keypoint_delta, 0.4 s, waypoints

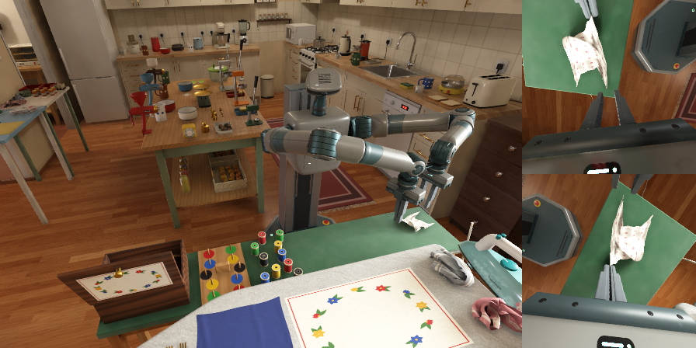R 537 791 878, 5 100 0, 57 -2 -82, 2. L 683 789 973, -1 100 0, -50 -1 86, 27. Base. Camera 1633, -2 54 84, 100 3 0

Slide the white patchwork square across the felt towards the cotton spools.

R496505504502500497495500503 L495504497503500501503500501 B500500500
